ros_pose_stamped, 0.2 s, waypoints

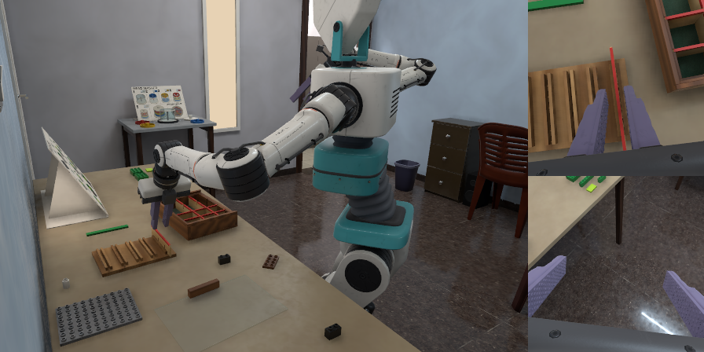R 352 -401 377, 68 3 -73, -7 -99 -11, 128. L 507 335 86, 39 -24 -89, -53 -85 0, 22. Base. Camera -183 1135 553, 39 -87 -30, -91 -42 1
right_pose: {position: {x: 0.3515, y: -0.4008, z: 0.3774}, orientation: {x: -0.929, y: 0.052, z: -0.364, w: 0.038}}
right_gripper: {position: 0.1280}
left_pose: {position: {x: 0.5075, y: 0.3352, z: 0.0860}, orientation: {x: 0.935, y: -0.267, z: 0.224, w: 0.063}}
left_gripper: {position: 0.0221}
base: {forward: 0.0000, left: 0.0000, turn_left: 0.000}

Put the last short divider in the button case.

left_pose: {position: {x: 0.5061, y: 0.3347, z: 0.0595}, orientation: {x: 0.935, y: -0.266, z: 0.227, w: 0.065}}
